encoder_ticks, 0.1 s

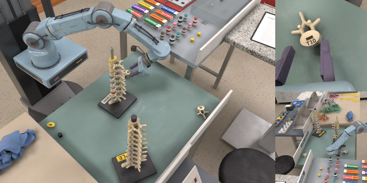R joints -29 61 -4 66 -52 128 -56, 526 212 33, -60 -48 -64, -62 79 0, 47. Torso joints 385. Base. Camera 1070 -514 967, -35 51 -78, 81 59 2
1714,2741,2006,2798,1457,3504,1408,47,385,0,0,2048

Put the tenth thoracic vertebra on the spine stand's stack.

1717,2734,2010,2836,1485,3454,1444,47,385,0,0,2048
